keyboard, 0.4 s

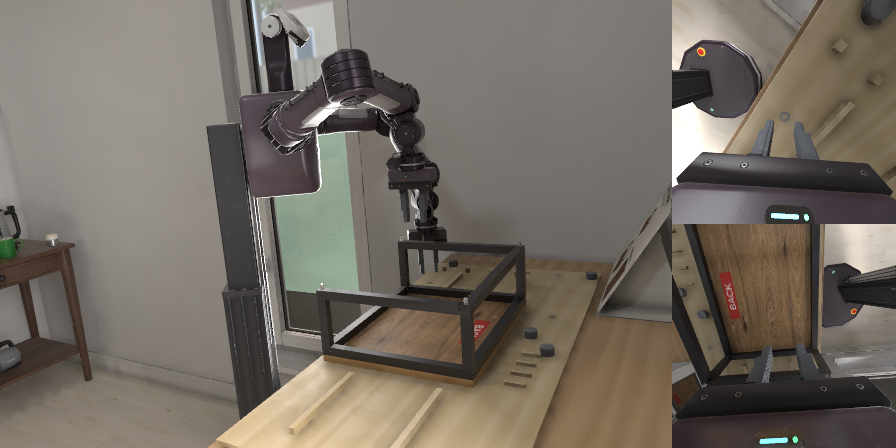R 169 291 1370, 0 100 0, -86 0 51, 34. L 232 509 1634, 0 100 0, 100 0 -2, 29. Base. Camera 564, -2 21 98, 100 9 0

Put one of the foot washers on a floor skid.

L> d1 f8
